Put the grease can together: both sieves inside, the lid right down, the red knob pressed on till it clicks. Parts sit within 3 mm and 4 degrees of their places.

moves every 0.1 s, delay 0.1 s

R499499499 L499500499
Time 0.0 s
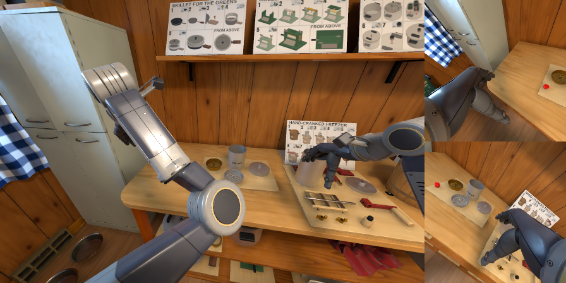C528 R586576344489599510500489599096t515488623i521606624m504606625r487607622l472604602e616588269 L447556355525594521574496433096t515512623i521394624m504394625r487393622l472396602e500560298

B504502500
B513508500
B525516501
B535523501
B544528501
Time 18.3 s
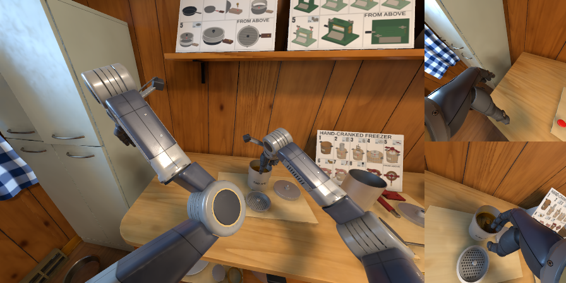C528 R557603379490599507550499586034t515523624i524571625m506571625r490540564l479539558e592588296 L447557355525595521574496433096t515512623i521394624m504394625r487393622l472396602e501560298

R495544479502505504500e504536479
R496546486501504503500e501532481
R497539490501503502500e499526483
R498526493501502502500e499517488
R498515495
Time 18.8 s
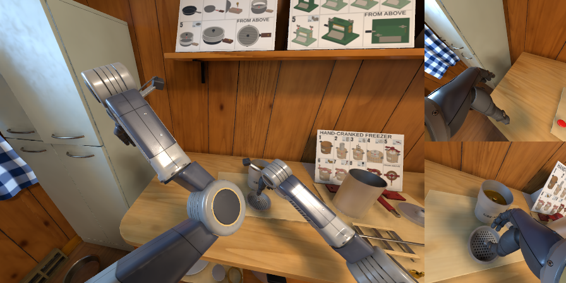C528 R554624368484598512557499582034t515522624i524571625m506571625r490540566l479539559e594605285 L447556355525595521574496433096t515512623i521394624m504394625r487393622l472396602e501560298

R499508497
R500504499500501500500
hold
R499500499
hold
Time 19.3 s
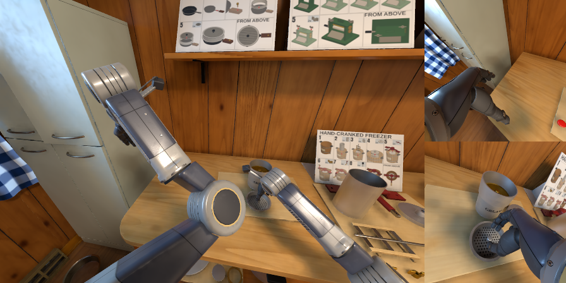C528 R554629367483598512559500581034t515522624i524571625m506571625r490540566l479539559e594608283 L447556355525595521574496433096t515512623i521394624m504394625r487393622l472396602e501560298

hold
hold
R499507499t500505500i500495500m500496500
R500515499
R500517499t500505500i500495500m500495500
R500514499t500504500i500495500m500495500
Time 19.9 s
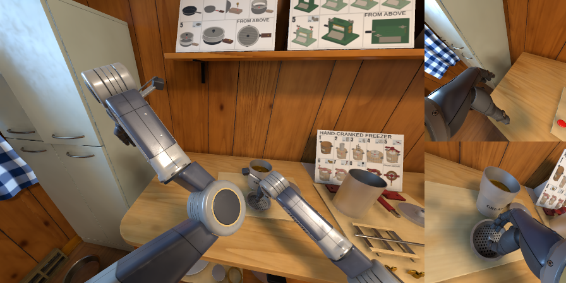C528 R554633367483598512559500581026t515526624i524567625m506568625r490540566l479539559e594610282 L447556355525595521574496433096t515512623i521394624m504394625r487393622l472396602e501560298

R499508499t500504500i500495500
Rt500504500i500495500m500495500
Rt500504500i500495500m500495500
Rt500504500i500495500m500495500
Rt500504500i500495500m500495500
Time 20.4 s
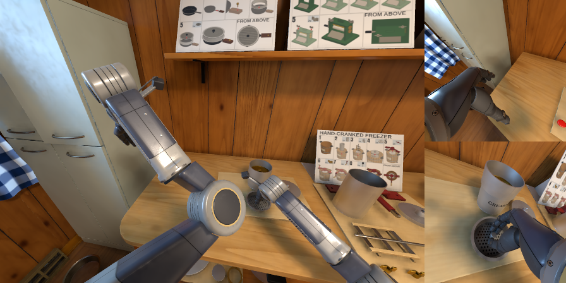C528 R554636367483598512559500581013t515532624i524560625m506561625r490540566l479539559e593612280 L447556355525595521574496433096t515512623i521394624m504394625r487393622l472396602e501560298

Rt500504500i500495500m500495500
Rt500499500i500494500m500501500
Rt500506498i499498499m500498499
Rt501515495i498495497m500494497r500500498l500501498
Rt502518494i498495497m500492496r500500497l500500497
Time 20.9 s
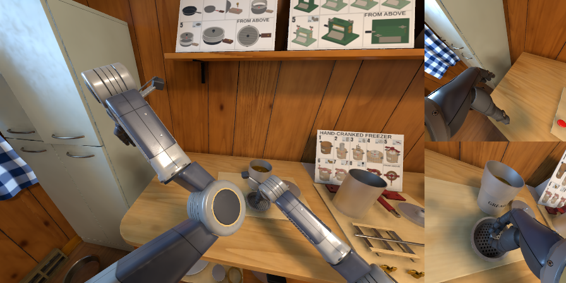C528 R554636367483598512559500581009t515533624i524556626m506559625r490540566l479539559e593612280 L447556355525595521574496433096t515512623i521394624m504394625r487393622l472396602e501560298

R500499499t502515495
Ri499493497r500500497l501500497
R500497499m499492497r500500497
R499489499i499493498l501501498
R499477499r500500497l500500498
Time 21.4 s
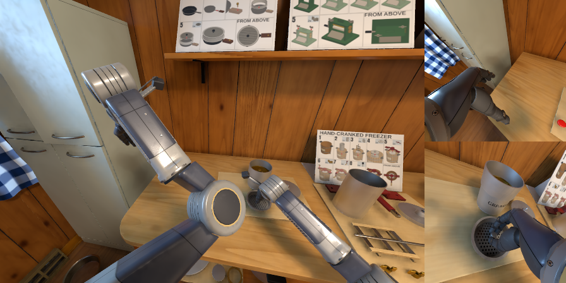C528 R554636367483598512559500581007t515535624i524556625m506558625r490540561l479539555e593612280 L447556355525595521574496433096t515512623i521394624m504394625r487393622l472396602e501560298

R499464499e504481513
R499453499500499500500r500501497l500500498e504474517
R500447499500498500500t501516495i498493497m500491496l500501498e503472518
R500446502500496500500t502518493i498492496m499490495e501471518
R503452514500494500500t502520492i498491496m499489494r499501498l500501499e499469518
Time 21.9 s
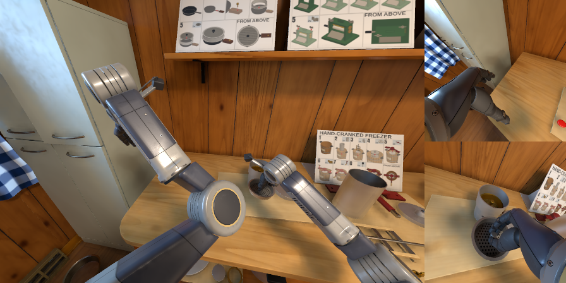C528 R554613367483598512557499582006t515535624i524555625m506558625r490541558l479540552e595602287 L447557355525595521574496433096t515512623i521394624m504394625r487393622l472396602e501560298

R507463528500494500500m499489495l500501499e496469518
R510479541500494500500t502519493m500489495r499501499
R513492549500494500500r500502499l500501500
R512501547500495500500
R511505540501496500500
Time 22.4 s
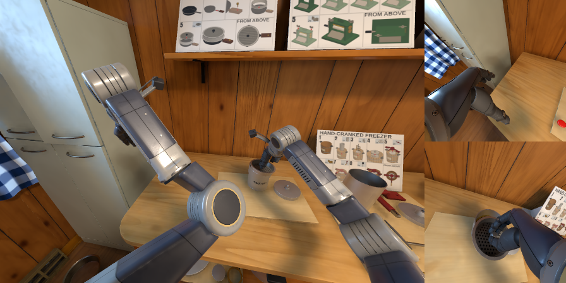C528 R559600386482598509547501588005t516536624i525555625m506558625r490543556l478542551e592587296 L447556355525595521574496433096t515512623i521394624m504394625r487393622l472396602e501560298

R508504528502497500500
R505503516
R502502508
R501501504500500499500t500512496i498495498m500491496
hold
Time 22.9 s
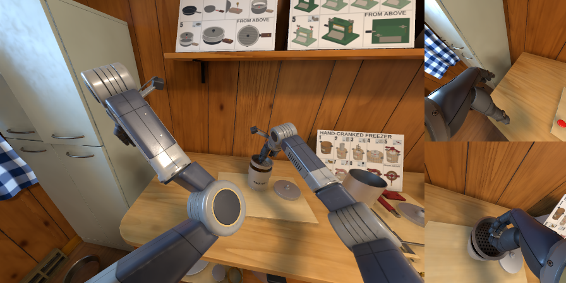C528 R562602398481598509544500590005t516536624i525555625m506558625r490543556l478542551e586583301 L447556355525595521574496433096t515512623i521394624m504394625r487393622l472396602e501560298

R499500499501500500500
hold
hold
hold
R499500499500500497500
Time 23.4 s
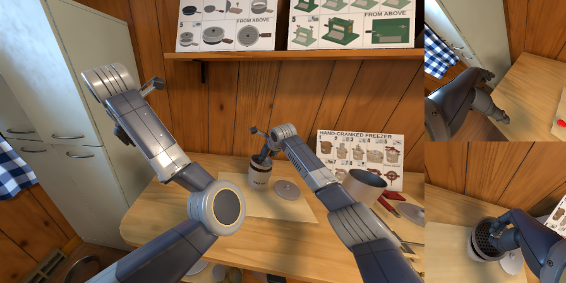C528 R562602398481598510544500590006t516536624i524555625m506558625r490543556l478542551e586583301 L447556355525595521574496433096t515512623i521394624m504394625r487393622l472396602e501560298

R498501498501500494500
R497503498501500493500e500498500
R498506498501500494500
R499510498
R499515498
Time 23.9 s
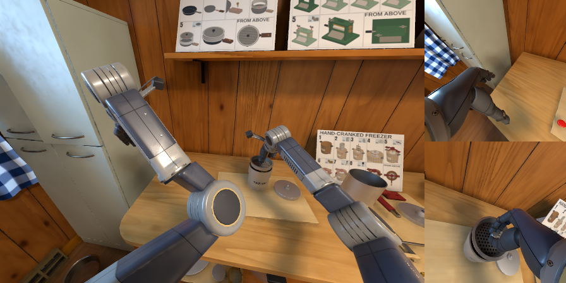C528 R562605398491599511543494590006t516536624i524555625m506558625r490543556l478542551e586583301 L447556355525595521574496433096t515512623i521394624m504394625r487393622l472396602e501560298

R500513499
R500510499t499513496
R499505499
R499501499
hold
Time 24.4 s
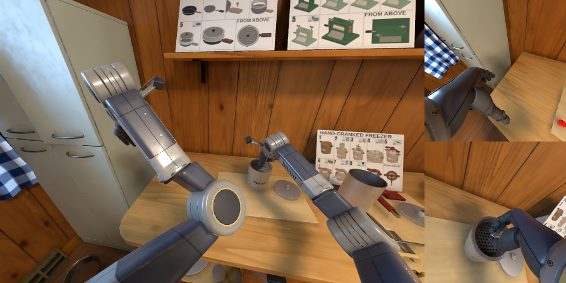C528 R562610398491599511543494590006t515536624i524555625m506558625r490543556l478542551e586587300 L447556355525595521574496433096t515512623i521394624m504394625r487393622l472396602e501560298

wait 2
Rt499510497i499496499m500493497
R500499499t500503499i500499500m500497499
Rt500499500i500501500m500501500
R500497499t500498500i500502500m500502500
R501489498t500497500i500503500m500503500
R504481497501501500500t500496500i500504500m500504500
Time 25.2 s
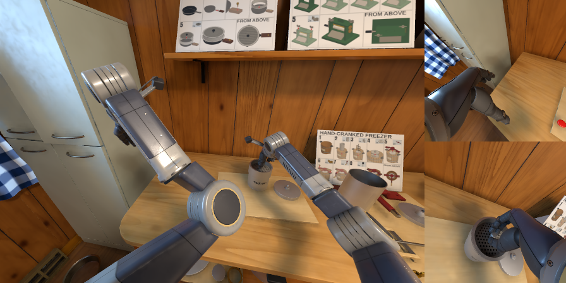C528 R562609398491599511543495590010t515533624i524557625m506560626r490543556l478542551e586586300 L447556355525595521574496433096t515512623i521394624m504394625r487393622l472396602e501560298

R512484493504504504500t500489500i500513500m500511500r500498504l501498502
R522492488506507509500r500499503l501497503
R530498485508510511500t500493500r500498507l500499504e524518479
R533501484509511512500i499504500r500500504l500499503e524521475
R533508483508511512500r500499503
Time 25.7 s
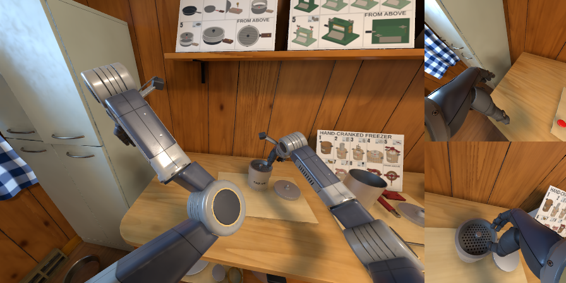C528 R572604393480595523555492583033t515523624i524570625m506571626r490541561l478540555e593590294 L447557355525595521574496433096t515512623i521394624m504394625r487393622l472396602e501560298

R533514483508511512500r500500502l500500502
R530518485509510512500r500500502l500500502
R526521487509510512500r500500502
R523523488509511512500r500500502l501500502
R521525488508511512500e497529473
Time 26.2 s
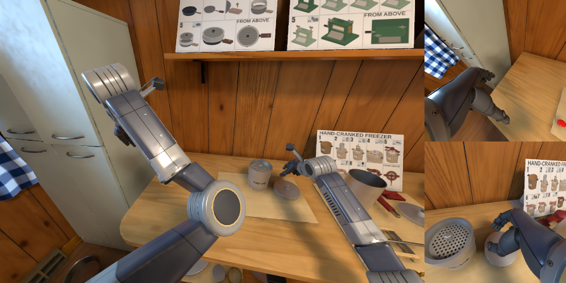C528 R589613387466584543572494569034t515522624i524571625m506572626r490541564l478539558e600607278 L447557355525595521574496433096t515512623i521394624m504394625r487393622l472396602e501560298

R519525489507509510500r500499501l501500502
R516523491506508508500r500499501l500500501
R511516494505506506500
R506509496503503504500
R503505497501502502500
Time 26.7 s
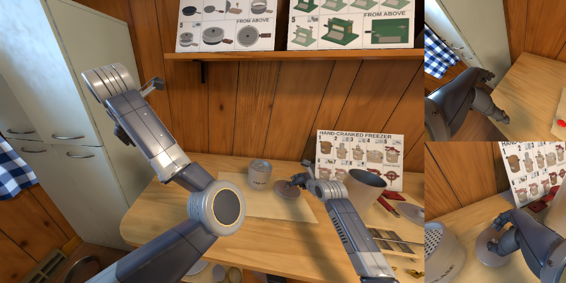C528 R597624383460572558582499557034t515522624i524571625m506572626r490540566l479539559e597620266 L447556355525595521574496433096t515512623i521394624m504394625r487393622l472396602e501560298

hold
R499500499
hold
hold
R499499499
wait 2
Rt500499501i500502501m500499499
Rt500492501i499510502m500491495
Rt500480502i496522502m499480479
Rt500471499i493529498m500474461
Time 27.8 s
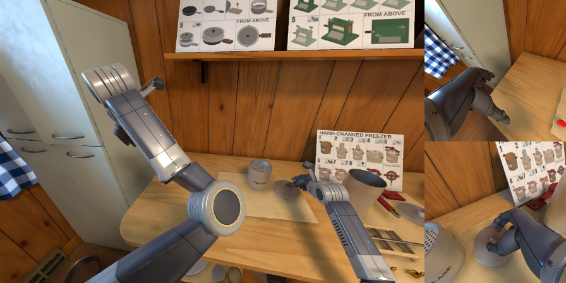C528 R598626382460571558583500556039t515518625i523577627m506566622r490540566l479539559e596621265 L447557355525595521574496433096t515512623i521394624m504394625r487393622l472396602e501560298

Rt500474497i494524496m500484460
Ri495513496
Rm501498489
Rm501498494
hold
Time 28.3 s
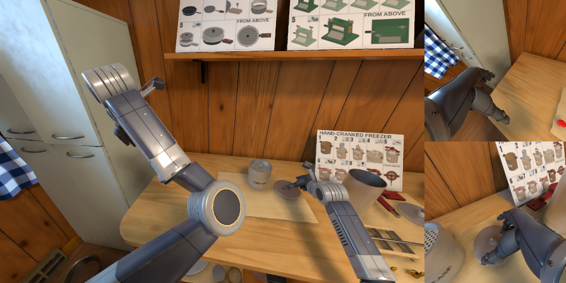C528 R598626382460571558583500556071t515489623i515605624m506544578r490540566l479539559e596621265 L447556355525595521574496433096t515512623i521394624m504394625r487393622l472396602e501560298

Rt500499500m500500497
hold
Rt500504501i500496501
R498504501t500516502i500483502
R497510503t500512501i500482502
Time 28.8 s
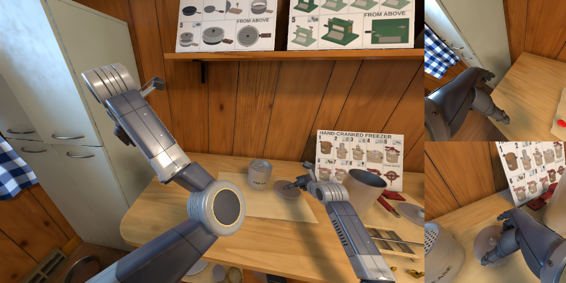C528 R598626383460571558583500556068t515490624i515603624m506544574r490540566l479539559e596621265 L447556355525595521574496433096t515512623i521394624m504394625r487393622l472396602e501560298

R496515504t500513500i500485501
R497516503t500510500i500488500
R498514501t500512500i500489500
R498511500501500500500t500513500i500489500
R498507499t500511500i500488500
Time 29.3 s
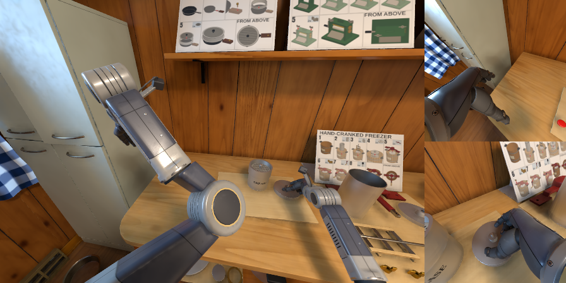C528 R597634384460571558583500556035t515511625i515579626m506544574r490540566l479539559e594623264 L447557355525595521574496433096t515512623i521394624m504394625r487393622l472396602e501560298

R499502499t500510500i500488500
Rt499509500i500487500
Rt499510500i500493500
Rt499511500i500493500
Rt499509500i500496499
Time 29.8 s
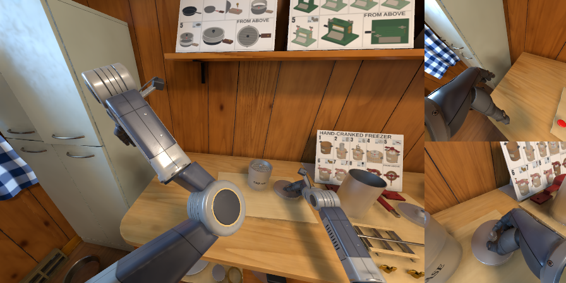C528 R597635385460570559583500556014t516525625i515565626m506543574r490540566l479539559e593624264 L447557355525595521574496433096t515512623i521394624m504394625r487393622l472396602e501560298

Rt500506498i502488497m500500499r500500499l500500499
Rt500512495i503481493m500500497r500500497l501500497
Rt501517493i504477491
Ri503480492m500500497r500500497
Rt500521493i503479492m500500497r500500497l501500497
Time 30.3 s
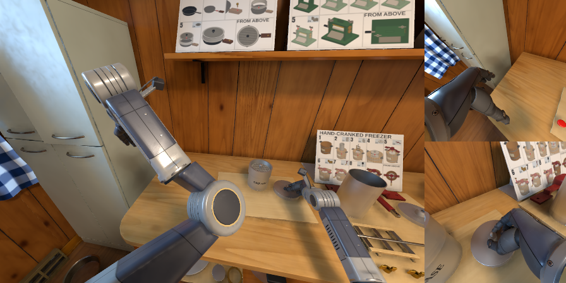C528 R597635384460571559583500556009t517528624i516560625m506544572r490540563l479539557e593624264 L447557355525595521574496433096t515512623i521394624m504394625r487393622l472396602e501560298

Rt500518495i503481494m500500497
Rt501519494m500500497r500500497
Rt501518495m500500497r500500497l500500498
Rt501521493i503479491m500500497l500500498
R499493500m500500497r500501497l500501498e505495503
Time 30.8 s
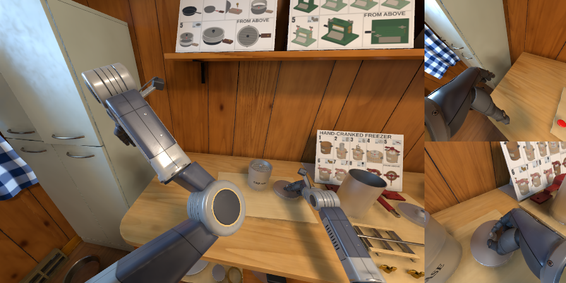C528 R597635384460571559583500556009t517527624i518560626m506544567r491540559l479539553e593624264 L447556355525595521574496433096t515512623i521394624m504394625r487393622l472396602e501560298

R499483500t500520494m500500497
R500469499t501521493
R499459499500498500500t504520494i499480492m500501498r499501499l500501499
R499452499500496500500t507520494i499481492
R499449499500495500500t507521494i500479492r499501499e517475514
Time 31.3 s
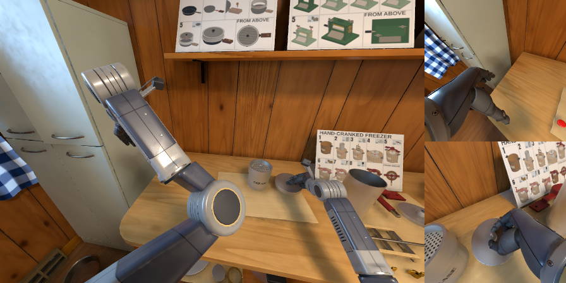C528 R597622384459571558582500558009t513528624i518560626m506544563r490541557l479541552e597620267 L447556355525595521574496433096t515512623i521394624m504394625r487393622l472396602e501560298

R494449502500494500500t506522493i503480492r500502499l500501499e515473516
R487452505500493500500t503522493i503480492e510473519
R473463510500492500500e502477521
R462477515501492500500e495482522
R455490518501493500500
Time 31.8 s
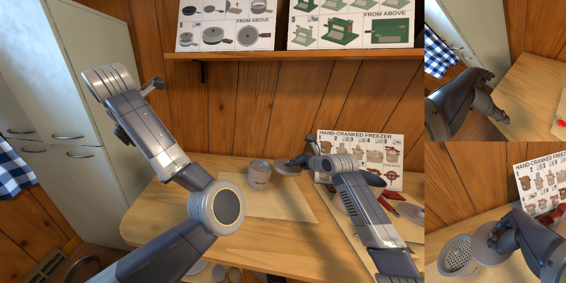C528 R588599388452571552574500568010t518528624i516560626m506545563r490543556l478542550e602607276 L447556355525595521574496433096t515512623i521394624m504394625r487393622l472396602e500560298

R454498518500494500500
R458502516500495500500
R465502513501496500500
R475502509500497500500
R485501505500498500500
